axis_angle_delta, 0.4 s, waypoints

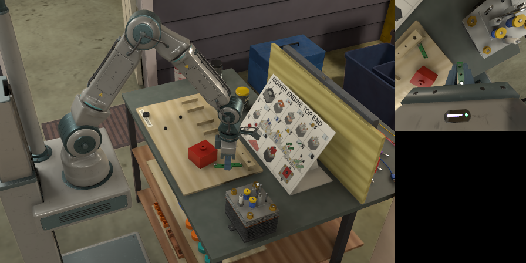R 501 -142 870, 0 0 -100, -48 -88 0, 14. Base. Camera -26 -1170 1926, 29 73 -62, 93 -38 0

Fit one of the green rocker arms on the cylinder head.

position: 4.3 -8.4 1.9; rotation: 0.00 0.01 1.00 28.1; gripper: 0.9
base: 0.0 0.0 0.0
